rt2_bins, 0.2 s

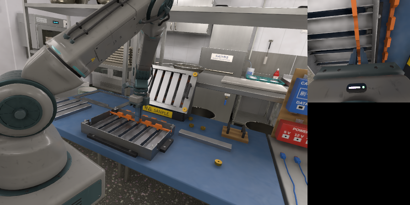R 537 82 870, 0 0 -100, 99 17 0, 9. Base. Camera -63 -400 1221, 79 53 -32, 58 -81 11

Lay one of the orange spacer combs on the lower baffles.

0 128 128 122 128 128 128 255 128 128 128
